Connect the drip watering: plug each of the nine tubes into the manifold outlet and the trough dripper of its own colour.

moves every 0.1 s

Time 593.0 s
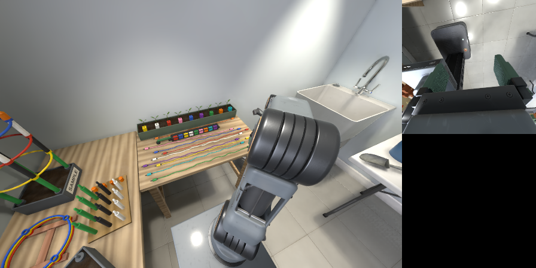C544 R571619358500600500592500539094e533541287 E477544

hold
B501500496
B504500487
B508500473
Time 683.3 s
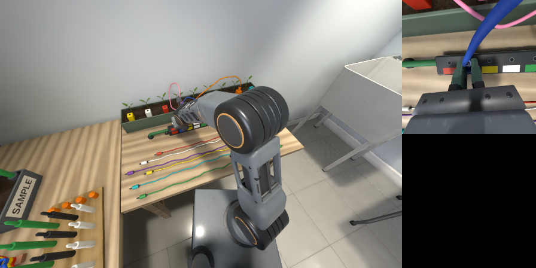C553 R474641373479586546591500541012e522547294 E501553

R501499499500500500500
R501498499
hold
hold
R501498499500500500519
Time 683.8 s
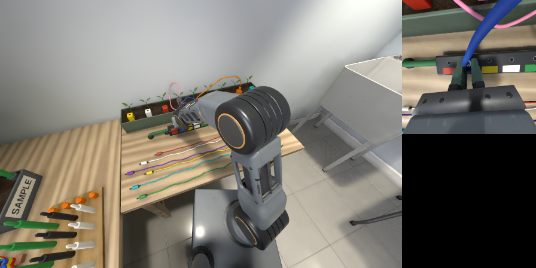C553 R475641372479586546591500541013e523547293 E501553

hold
hold
hold
hold
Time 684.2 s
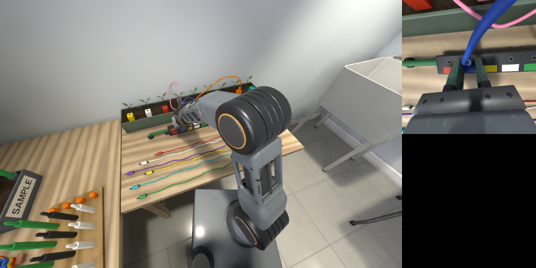C553 R475641372479586546591500541031e523546293 E501553

hold
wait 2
R501496497
R504489492
R507481484499499499500
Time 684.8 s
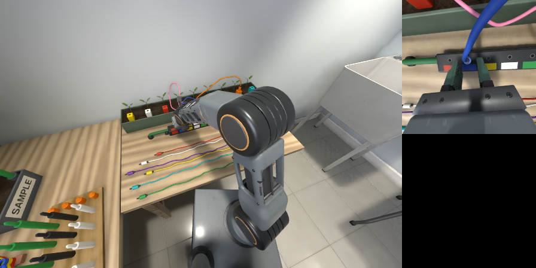C553 R475639370479586546591500541032e524545291 E501553

R510474479498498496500
R513469474497495492500
R515465471495492488500
R518464471493490486500
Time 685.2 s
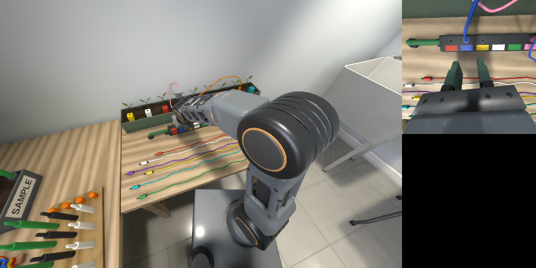C553 R480626360485590541588493547032e531540279 E501553

R520464473493489485500
R528469480493489485500
R538476489493489484500
R546484500492489484500
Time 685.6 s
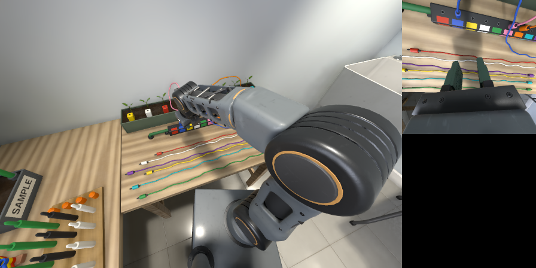C553 R489615352497595532578482560032e538538271 E501553

R549489508492489484500
R549492513493489484500
R548495515493489484500
R547497517493490484500
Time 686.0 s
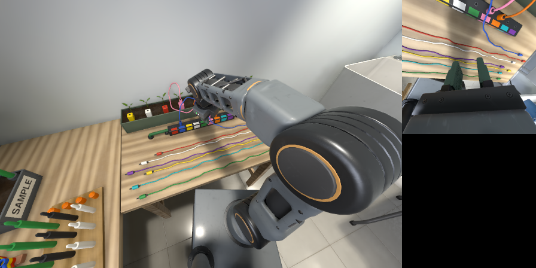C553 R512610356516596522560473575032e539538271 E501553

R547499519493490484500
R547500520493489484500
R547500520493489484500
R547501521494489484500
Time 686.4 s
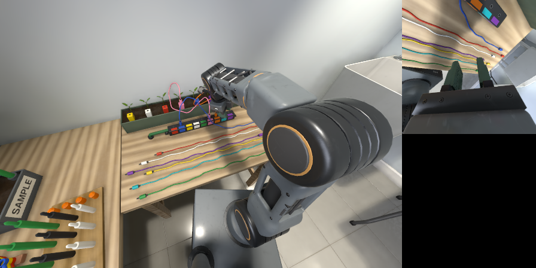C553 R528610362531594517544470585032e538539278 E501553

R546502522494489484500
R546503522493489484538
R545504522493489484500
R545505521493489484500
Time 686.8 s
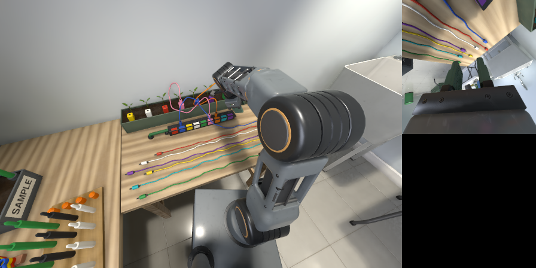C553 R549611372550585514521472594032e539541286 E501553

R544507522494489484500
R543509521494489484500
R543511521493489484500
R542514520493489484500
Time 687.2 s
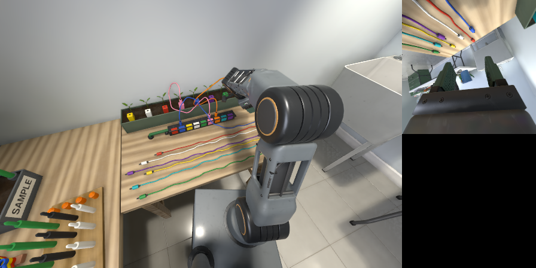C553 R567614380566574515501479598065e540545295 E501553

R540518520493489484500
R536521518494488484500
R529523515494489484500
R521523511494490485500
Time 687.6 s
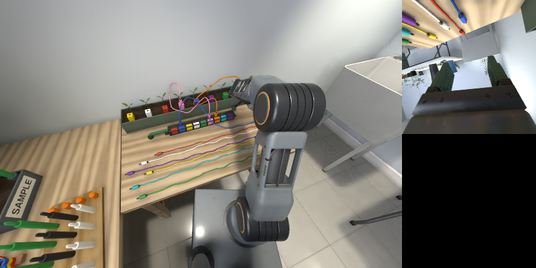C553 R582622387578560520482491598070e543549304 E501553

R514522508494490487500
R508516505496493491500
hold
R500502501500499499500
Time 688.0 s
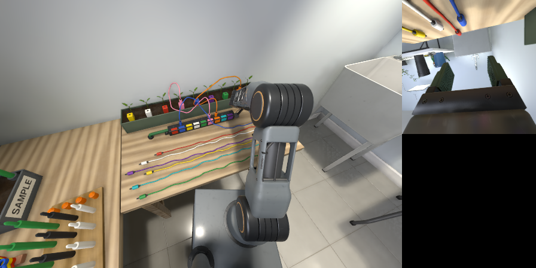C553 R586628389583550524472500596070e544553309 E501553

hold
hold
R508508502500499500460
R515517503500497500460
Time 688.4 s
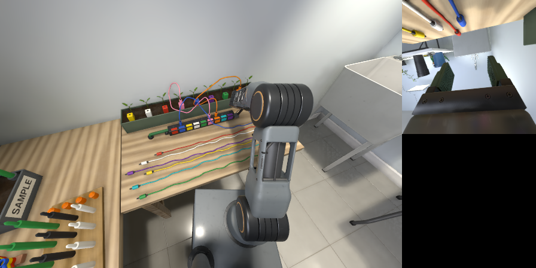C553 R587629390583550525471500596070e544553310 E501553

R517527504500496500460
R513530504500496500460
R509532503500496500465
R506531502500496500500
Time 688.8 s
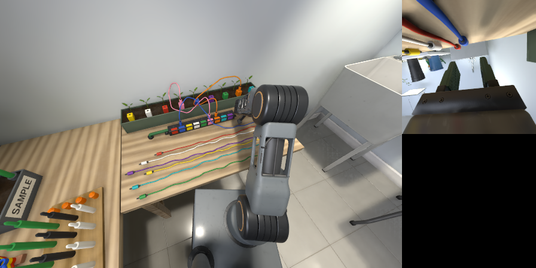C553 R592641391581550529466500594039e547558315 E501553

R503526500
R501520500
R500511500
hold
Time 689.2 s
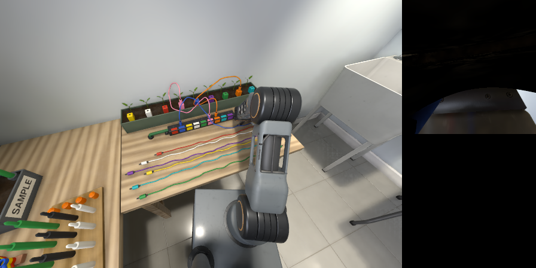C553 R593650391581550531464500593022e548562319 E501553

hold
R500502500500500500478
hold
hold
